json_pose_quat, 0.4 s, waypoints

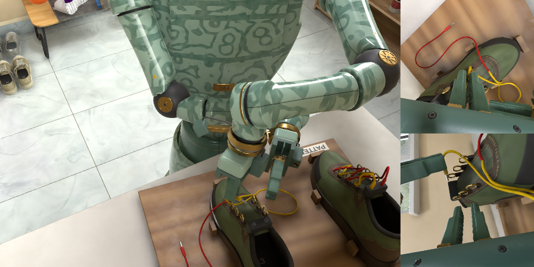R 525 72 134, 95 -31 -9, -11 -3 -99, 14. L 546 -13 164, 16 -14 -98, -83 51 -21, 6. Base. Camera 1004 -92 862, -66 2 -75, 3 100 1
{"right": {"position": [0.525, 0.072, 0.134], "rotation": [0.381, -0.452, 0.585, -0.555], "gripper": 0.014}, "left": {"position": [0.546, -0.013, 0.164], "rotation": [0.039, -0.483, 0.869, -0.101], "gripper": 0.006}, "base": [0.000, 0.000, 0.000]}

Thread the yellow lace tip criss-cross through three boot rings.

{"right": {"position": [0.525, 0.072, 0.133]}, "left": {"position": [0.546, -0.001, 0.148], "rotation": [0.057, -0.615, 0.781, -0.094], "gripper": 0.000}}
